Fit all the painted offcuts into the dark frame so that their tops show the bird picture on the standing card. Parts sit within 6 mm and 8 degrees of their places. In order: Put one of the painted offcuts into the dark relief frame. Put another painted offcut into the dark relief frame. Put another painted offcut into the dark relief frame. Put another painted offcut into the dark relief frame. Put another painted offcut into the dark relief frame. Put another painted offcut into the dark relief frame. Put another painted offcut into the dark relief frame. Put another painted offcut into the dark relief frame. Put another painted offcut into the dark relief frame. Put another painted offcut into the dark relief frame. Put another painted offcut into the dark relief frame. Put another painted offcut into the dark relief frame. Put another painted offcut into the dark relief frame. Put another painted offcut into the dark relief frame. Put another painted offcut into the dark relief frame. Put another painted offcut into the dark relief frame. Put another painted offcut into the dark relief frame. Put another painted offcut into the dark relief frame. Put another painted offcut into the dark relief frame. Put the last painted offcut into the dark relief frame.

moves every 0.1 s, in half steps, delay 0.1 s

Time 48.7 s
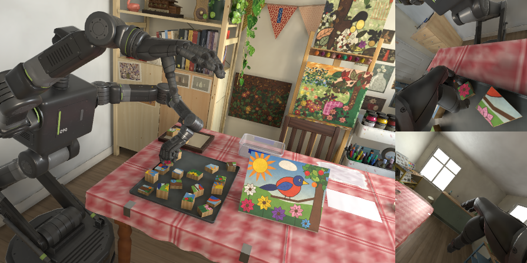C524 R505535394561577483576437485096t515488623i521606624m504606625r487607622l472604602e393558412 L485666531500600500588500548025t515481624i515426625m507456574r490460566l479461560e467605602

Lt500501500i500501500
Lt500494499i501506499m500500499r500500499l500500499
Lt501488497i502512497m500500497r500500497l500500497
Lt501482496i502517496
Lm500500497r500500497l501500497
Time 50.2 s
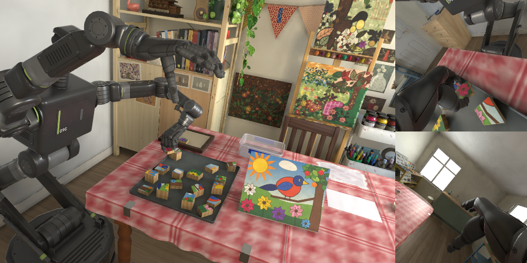C524 R504535394561577483576437485096t515488623i521606624m504606625r487607622l472604602e393557412 L484652537500600501575499566019t515477624i515430625m507456564r490459557l478459552e462599610

L490498577499426502500m500499499r500498499l500499499
L490498577499426502500
L490496577500426500500
L491496575501426498500
L491496575501424498500
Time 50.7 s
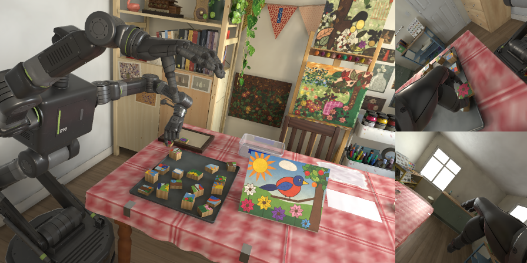C524 R505535394561577483576437485096t515488623i521606624m504606625r487607622l472604602e393557412 L483652555500600500525500597020t515477624i515430625m507455563r490457556l478458550e443602632

L489498575500424500500
L488498576500426500500e397516549
L488498576500426500500e399520541
L490496577501426498500e399520532
L491496575501424498500e402516525
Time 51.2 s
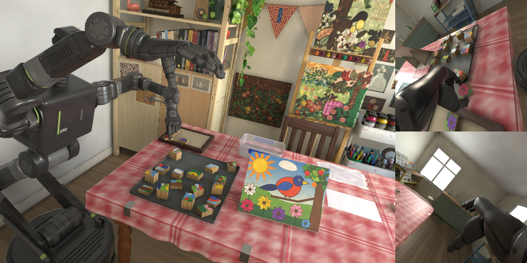C524 R505535394561577483576437485096t515488623i521606624m504606625r487607622l472604602e393558412 L480652573500600500465500594020t515477624i515430625m507455563r490457556l478458550e418605645

L489498575500426500500
L489498575500426500500
L492496574500428500500
L491500566500434500500e437504503
L491506556500444500500e451506501
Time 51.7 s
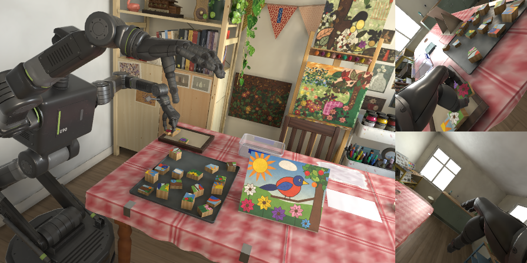C524 R505535394561577483576437485096t515488623i521606624m504606625r487607622l472604602e393558412 L479652591500600500419500558020t515477624i515430625m507455563r490457556l478458550e397607649

L494510537501462498500
L496512522503478499500
L498508510502490501500
hold
hold
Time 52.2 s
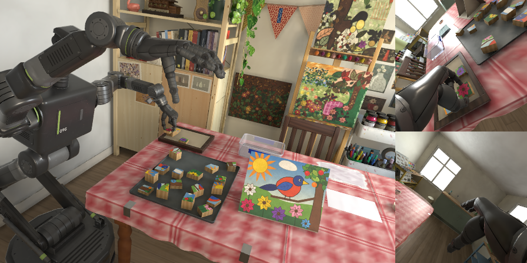C524 R505535394561577483576437485096t515488623i521606624m504606625r487607622l472604602e393558412 L478655598500600500407500537020t515477624i515430625m507455563r490457556l478458550e389608649

hold
hold
hold
hold
L497498496
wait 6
L496498500499498497500
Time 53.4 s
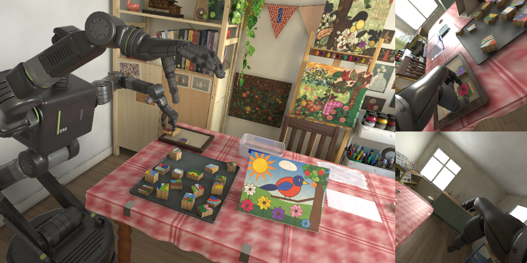C524 R505535394561577483576437485096t515488623i521606624m504606625r487607622l472604602e393558412 L478655598500600501407500537020t515477624i515430625m507455563r490457556l478458550e390608649

L496500500
L496510500499498497500
L498520499
L498528499
L498530499t503484496
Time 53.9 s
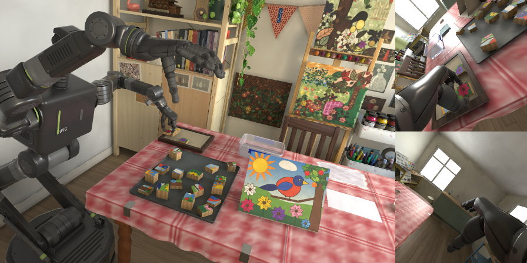C524 R505535394561577483576437485096t515488623i521606624m504606625r487607622l472604602e393558412 L477658598501600500407501536020t515477624i515430625m507455563r490457556l478458550e388608649

L497520501
L499510502
L499504502
L498504499
L498504499
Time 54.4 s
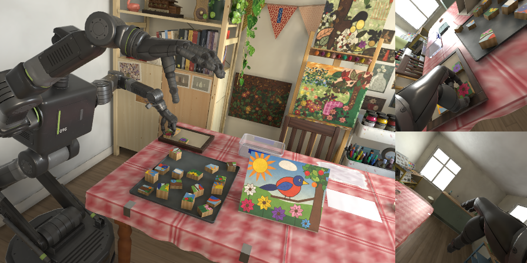C524 R505535394561577483576437485096t515488623i521606624m504606625r487607622l472604602e393558412 L478662598501600500407501536020t517477624i515430625m507455563r490457556l478458550e389607649

hold
hold
Lt500484497
hold
hold
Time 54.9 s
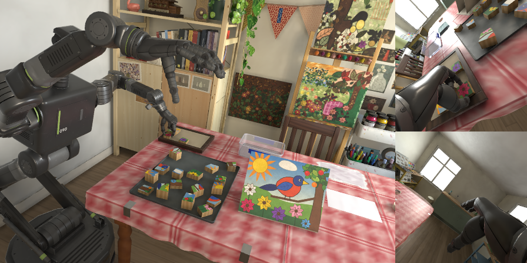C524 R505535394561577483576437485096t515488623i521606624m504606625r487607622l472604602e393558412 L478663598501600500407501536020t517477624i515430625m507455563r490457556l478458550e389607649

Lt501492498i501508498
Lt501500500i500500501
Lt501501500i500499500
Lt500501500i500498500
Lt500502499i500498499
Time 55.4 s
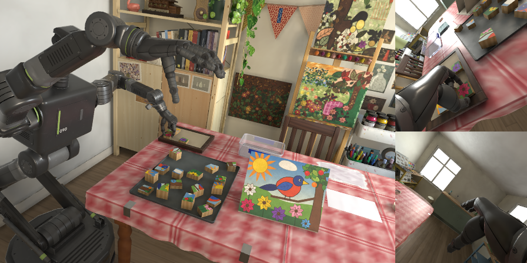C524 R505535394561577483576437485096t515488623i521606624m504606625r487607622l472604602e393558412 L478662598501600500407501536023t517479624i515428626m507455563r490457556l478458550e389607649

Lt500502500i500498500
Lt500502500
Lt499502500i500498500m500501504r500502504l501502503
L496490498t499501500m500501506r500501504l500501503
L496476498499500502500r500502507l501502506
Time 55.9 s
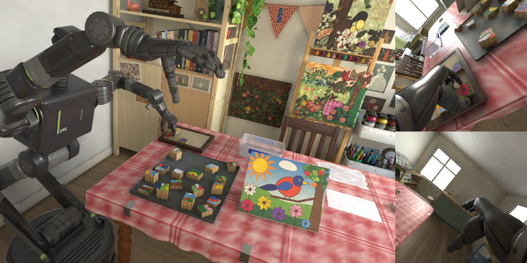C524 R505535394561577483576437485096t515488623i521606624m504606625r487607622l472604602e393558412 L478662598501600500407501536026t517482624i515425625m507456565r490458558l478459552e389607649

L500458496499498502500t499501500m500500506l500501503e504506500
L506444492499496502500m500500506r499500504l501502503e513506500
L520448476500490500500t499504500i500496500r500500502l501501503
L539468454500482500500r500500502
L563486428500470500500i500497500
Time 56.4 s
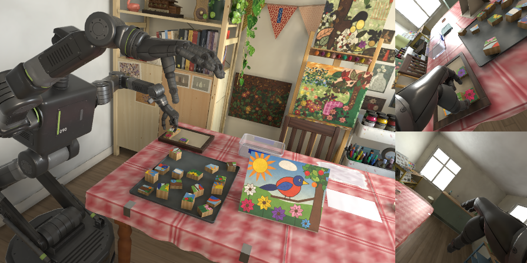C524 R505535394561577483576437485096t515488623i521606624m504606625r487607622l472604602e393558412 L480653596500600499405500532029t515484624i515423625m507456574r490459564l479461558e391608649

L585496405500460500500r500500502l500500501
L599496389500454500500r500501501l500500501
L605496381501452498500
L605496381501450498500e690478397
L602496382501450498500
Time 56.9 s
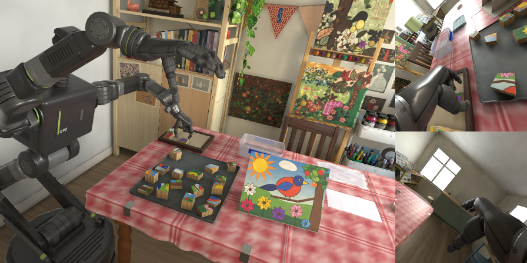C524 R505535394561577483576437485096t515488623i521606624m504606625r487607622l472604602e393558413 L501653573500600499400500499032t515486624i515421625m507456574r490460566l479461559e428604641

L604494383501448498500
L605496381501450498500
L605498381500450500500
L603496385500452500500e594494328
L591498397500456500500e569496336
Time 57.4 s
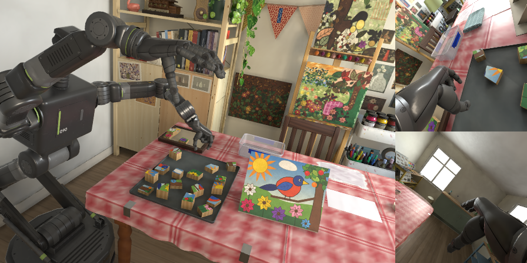C524 R505535394561577483576437485096t515488623i521606624m504606625r487607622l472604602e393558412 L527652546499600499408499460032t515486624i515421625m507456574r490460566l479461559e463600610

L574500413501464498500e546500356
L550504440499474497500e527506391
L531508466499484497500
L517506488501492498500
L505504498
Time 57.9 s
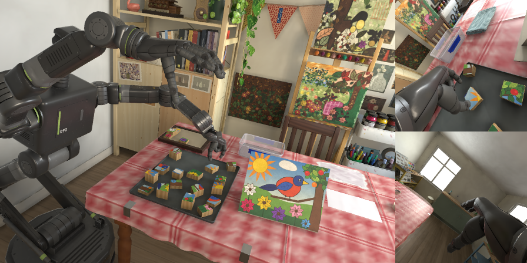C524 R505535393561577483576436485096t515488623i521606624m504606625r487607622l472604602e393557412 L541653529500600499420499440032t515486624i515421625m507456574r490460566l479461559e473600580

hold
hold
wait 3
L498498504
hold
hold
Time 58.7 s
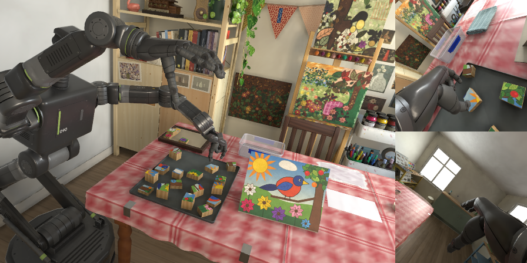C524 R505535394561577483576437485096t515488623i521606624m504606625r487607622l472604602e393557412 L541654530500600500420500439032t515486624i515421625m507456574r490460566l479461559e474601579

hold
B500499499
B502491492
B504477479
B507461465
B508450455
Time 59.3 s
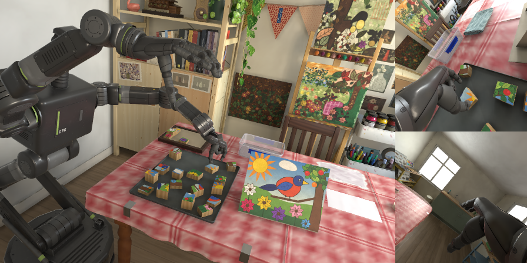C524 R501534389561577481576437484096t515488623i521606624m504606625r487607622l472604602e389557407 L541654523500600499419499441032t515486624i515421625m507456574r490460566l479461559e474601572

B509443449
B508444450
B508450455
B506463466
B504478480
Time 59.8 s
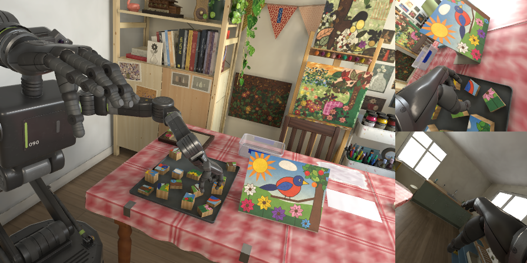C524 R468535336557577472571437470096t515488623i521606624m504606625r487607622l472604602e362557377 L530654464500600501410501456032t515486624i515421625m507456574r490460566l479461559e473601526

hold
hold
hold
hold
hold
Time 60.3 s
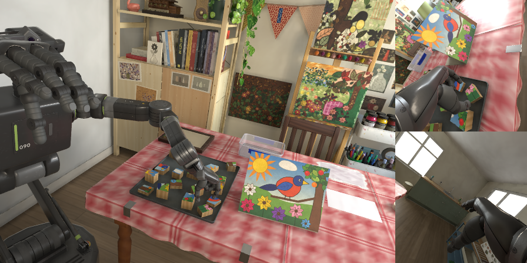C524 R462534330556577469571437469096t515488623i521606624m504606625r487607622l472604602e356557372 L528654454500600500409500459032t515486624i515421625m507456574r490460566l479461559e472601517

hold
hold
hold
hold
hold
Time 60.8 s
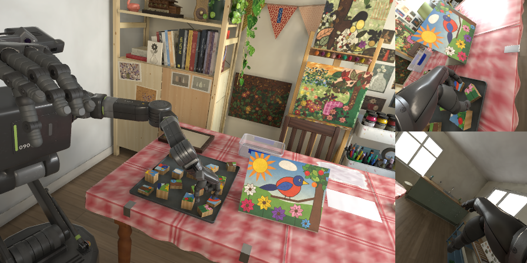C524 R461535329556577470570437468096t515488623i521606624m504606625r487607622l472604602e356557372 L527654453500600500409500459032t515486624i515421625m507456574r490460566l479461559e472601516

hold
L497510501
L497522501
L499538502
L500542500
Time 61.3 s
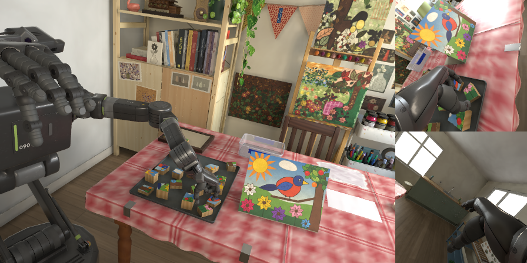C524 R461535329556577470570437468096t515488623i521606624m504606625r487607622l472604602e356557372 L527657453500600500409500459032t515486624i515421625m507456574r490460566l479461559e472602516

L497544501
L497534501t500497500i500502500
L497524501t500495500i500505500
L499514502
Lt500496500i500504500
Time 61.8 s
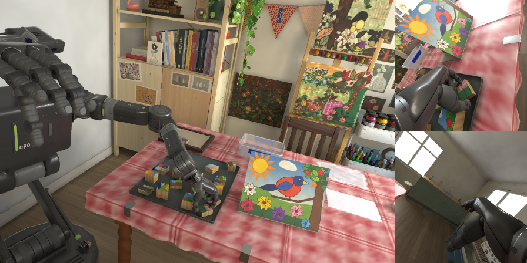C524 R461535329556577470570437468096t515488623i521606624m504606625r487607622l472604602e356557372 L527665453500600500409500459028t515483624i515424625m507456574r490460566l479461559e472606516

Lt500501500i500501500
Lt500497500i500503500
Lt500495500i500505500m500500497r500500497l500499498
Lt500494499l501500497
Lt500493499i500506499m500500497r500500497
Li501506499m500500497r500500497l500500498
L497490501m500500497l500500498
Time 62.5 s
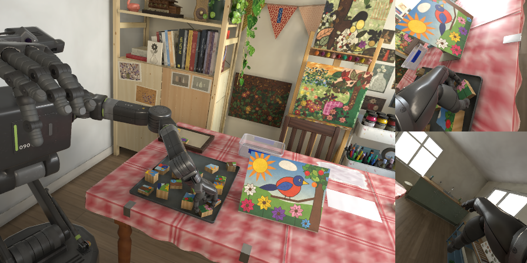C524 R461535329556577470570437468096t515488623i521606624m504606625r487607622l472604602e356557372 L527666453500600500409500459025t515481624i515426626m507456571r490460563l479461557e472607516

L497476501m500500497r500499498
L499452502m500500497r500499498l500499498
L497428505e501464503
L495426520500496500500
L493448543500492500500
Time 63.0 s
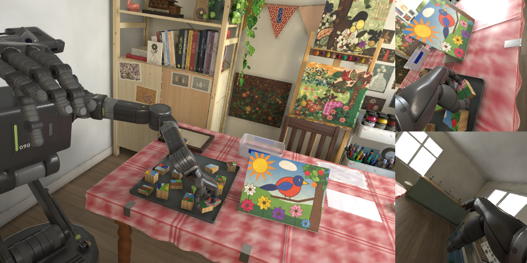C524 R461535329556577470570437468096t515488623i521606624m504606625r487607622l472604602e356557372 L527659454500600500409500459025t515481624i515426625m507456567r490459560l479460554e472604517

L490478577500488500500r499499499
L487492611500484500500
L484496638500478500500
L479498652499474502500e482498622
L479498658499474502500e473498622
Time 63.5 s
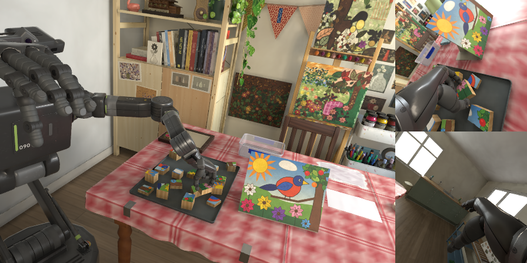C524 R461535329556577470570437468096t515488623i521606624m504606625r487607622l472604602e356557372 L525653473501600500414501449025t515481624i515426625m507456566r490458559l478460554e472601534

L478498660501474503500e465500621
L479498658502474501500e457504615
L479498658502474501500
L480496656500476500500
L479498658500476500500
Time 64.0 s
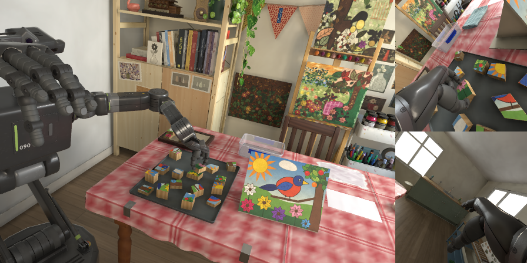C524 R461534329556577470570437468096t515488623i521606624m504606625r487607622l472604602e356557372 L520653509500600500426500432025t515481624i515426625m507456566r490458559l478460554e463601562

L479498658502474501500
L480498656502474501500
L478498655502474501500
L477496657500474500500
L478496655500474500500
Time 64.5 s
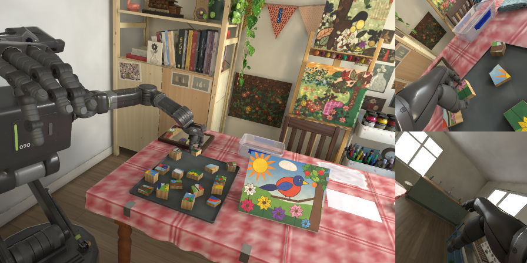C524 R461535329556577470570437468096t515488623i521606624m504606625r487607622l472604602e356558372 L515653546500600500442500419025t515481624i515426625m507456566r490458559l478460554e446603584

L479498652500476500500
L483504636502478501500e441510541
L485516612503482499500e454512527
L488524576501488498500
L491524547500492500500
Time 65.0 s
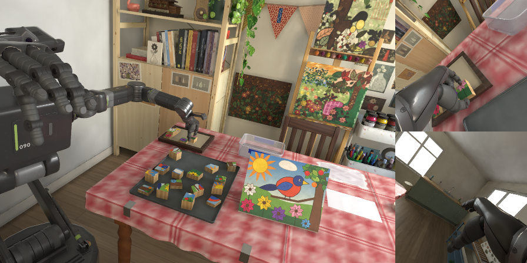C524 R461535329556577469570437468096t515488623i521606624m504606625r487607622l472604602e356558372 L511654580500600500458499409025t515481624i515426625m507456566r490458559l478460554e430605595

L495514520
hold
Lt501493499
L498498499501500498500
hold
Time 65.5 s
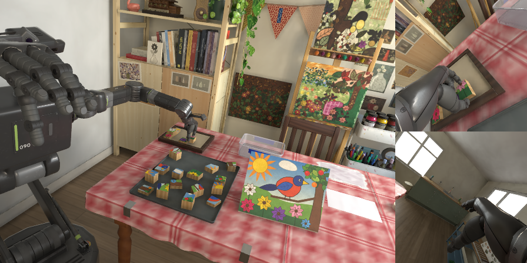C524 R461535329556577470570437468096t515488623i521606624m504606625r487607622l472604602e356558372 L510658586500600499461499408025t515481624i515426625m507456566r490458559l478460554e427605596

hold
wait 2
L496496498
L497496496
hold
hold
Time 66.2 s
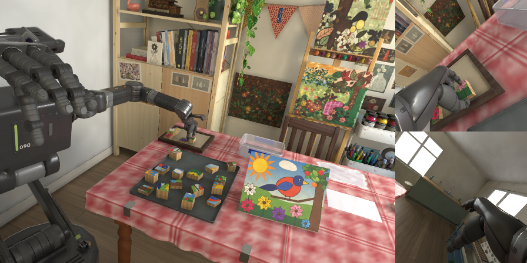C524 R461535329556577469570437468096t515488623i521606624m504606625r487607622l472604602e356558372 L510658586500600500461500408025t515481624i515426625m507456566r490458559l478460554e427605597

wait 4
L496498500501498498500
L496500500501496498500
L496508500
L498512499
L497512501
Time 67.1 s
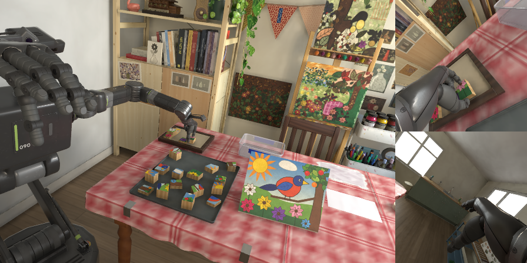C524 R461535329556577469570437468096t515488623i521606624m504606625r487607622l472604602e356558372 L509659586501600500462500407025t515481624i515426625m507456566r490458559l478460554e428605596

L496506500
L495504502
L496504500
L497506501
L498504499
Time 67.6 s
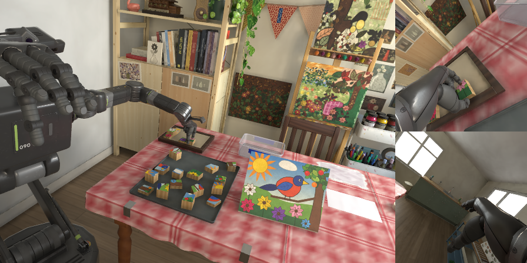C524 R461535329556577469570437468096t515488623i521606624m504606625r487607622l472604602e356558372 L509662586501600500462500407025t515481624i515426625m507456566r490458559l478460554e427605596

L498502499t502494500i500506499
hold
hold
hold
Lt500495499i500505499
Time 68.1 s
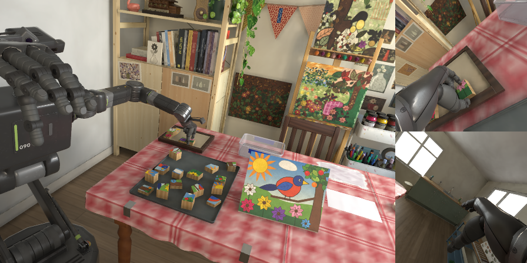C524 R461535329556577469570437468096t515488623i521606624m504606625r487607622l472604602e356558372 L509663586501600500462500407025t516481625i515426625m507456566r490458559l478460554e428605596

Lt500498500i500502500
Lt500501500i500499500
Lt500501500i500499500
Lt500502500i500498500
Lt500503500i500498500
Lt500505500i500495500m500500501r500500501l500500501
Lt500504500m500500504r500502503l500500502
Lt500502500i501497500m500500506l500500503
Lm500500506r500502503l500500503
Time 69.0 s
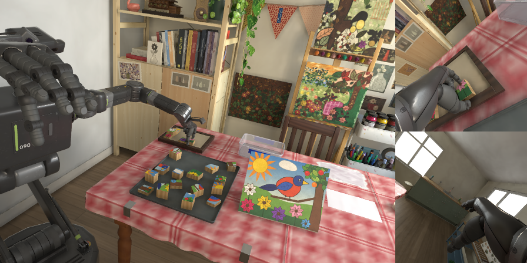C524 R461535329556577469570437468096t515488623i521606624m504606625r487607622l472604602e356558372 L509663586501600500462500407033t516486625i514421625m507456567r490459560l478460555e428605596

L498494499r500500502
L498482499r500500502l500500502
L496466498m499500501r500500502
L493452488500506500500r500500502l501500501
L484450473500512500500
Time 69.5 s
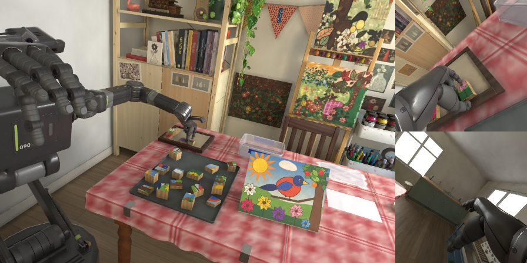C524 R461535329556577469570437468096t515488623i521606624m504606625r487607622l472604602e356558372 L509660586501600500463500407034t515487625i515420625m507456573r490460564l478460558e427605597

L470464442500524500500r500499501l501501501
L455484412502536501500r500499501
L442496384502548501500e482506509
L438498374499554502500e489508506
L442500384499550502500
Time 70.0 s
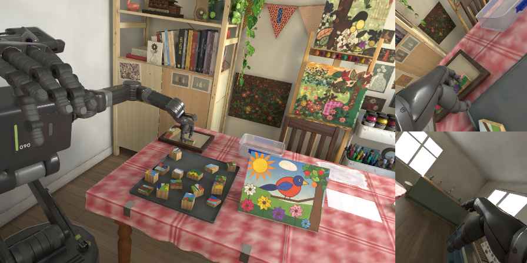C524 R461535329556577469570437468096t515488623i521606624m504606625r487607622l472604602e356558372 L502654571501600501443501418034t515487625i515420625m506456574r490460566l479461559e424605598

L450506404499542502500
L465510437499526502500
L481510465497514501500
hold
hold
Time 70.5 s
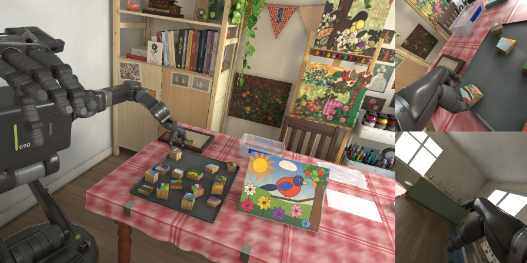C524 R461535329556577469570437468096t515488623i521606624m504606625r487607622l472604602e356558372 L493656551500600501422501437034t515487625i515420625m506456574r490460566l479461559e424605598

L498498499
hold
hold
L498506499500502500500
L498516499
L498524499
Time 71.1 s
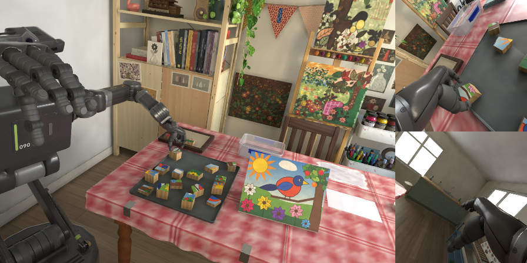C524 R461535329556577469570437468096t515488623i521606624m504606625r487607622l472604602e356558372 L493657550500600500421500438034t515487625i515420625m506456574r490460566l479461559e424605598

L498526499t500497500i500503500
L498518499t500495500i500505500
L497512501
Lt500495500i500505500
Lt500496500i500505500
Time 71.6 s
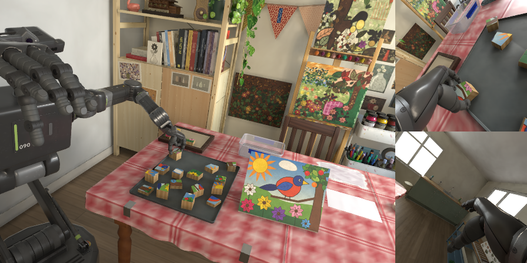C524 R461535329556577469570437468096t515488623i521606624m504606625r487607622l472604602e356558372 L493662550500600500421500439028t516483625i515424625m506456574r490460566l479461559e425605598

Lt500497499i500503499
Lt499495499i500505499m501500497r500500497l500500498
hold
Lt500493499i500506499m500500497r500500497l501500497
Lm500500497r500500497
L498490499t501494499m500500497l501499498
L498478499i501506500m500500497r500500497l500500498
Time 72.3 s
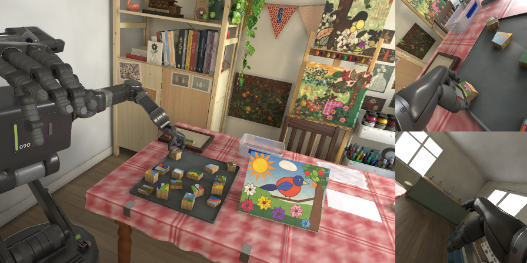C524 R461535329556577469570437468096t515488623i521606624m504606625r487607622l472604602e356558372 L493662551500600500421500438026t515482624i515425625m506456570r490460562l479461556e424605598

L502456505501504498500
L505434518501512498500m500500498r500499498l500499498
L513430537500524500500e459512516
L525450560500540500500e439516522
L535474581500552500500e433516521
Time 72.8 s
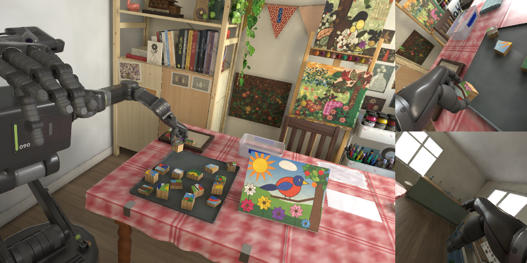C524 R461535329556577470570437468096t515488623i521606624m504606625r487607622l472604602e356558372 L495651555500600500415500447026t515482624i515425626m506456566r490459559l479459554e420605600

L543488597500564500500e428512521
L546492604500568500500e445512514
L548496609501572498500
L547496606501570498500
L548494604499568497500
